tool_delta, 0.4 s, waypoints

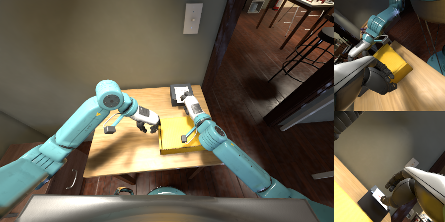R 81 463 372, -16 72 67, -22 -69 69, 24, tips 15 28 124, 21 66 125, 4 67 125. L -75 469 238, -10 99 -1, -99 -10 -11, 12, tips 15 -33 125, 21 -61 125, 4 -60 125. Base. Camera 1370, 0 81 58, 100 0 0

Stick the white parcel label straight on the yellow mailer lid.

R479508551494489517501t500499500i500501500m500500500 L499500500500500500499t500500500i500500500m500500500 B500500500
